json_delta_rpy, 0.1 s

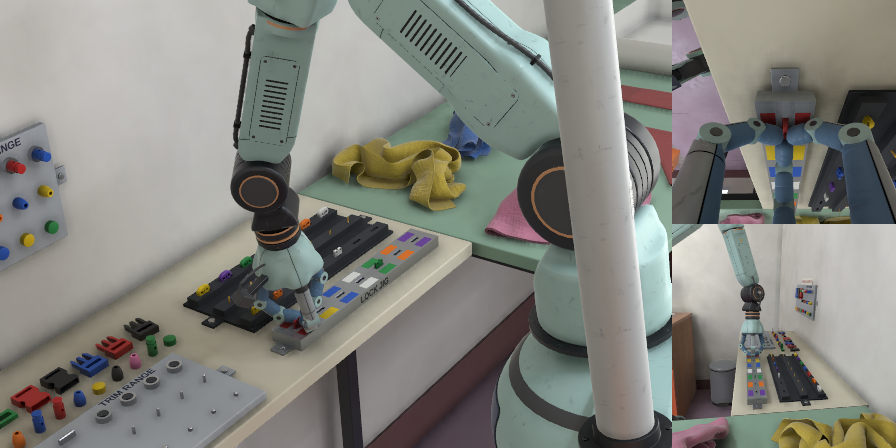R 378 -136 22, -6 -20 -98, 68 -73 11, 2, tips 0 -9 133, 9 6 133, -6 4 132. Base. Camera -176 1067 855, 34 -82 -46, -94 -34 -7

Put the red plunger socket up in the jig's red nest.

{"arm": {"grip": 0.07, "thumb": {"thumb_x": 0.0, "thumb_y": -3.2, "thumb_z": 0.0}, "index": {"index_x": 2.1, "index_y": 1.1, "index_z": 0.4}, "middle": {"middle_x": -2.0, "middle_y": 1.0, "middle_z": 0.0}}}
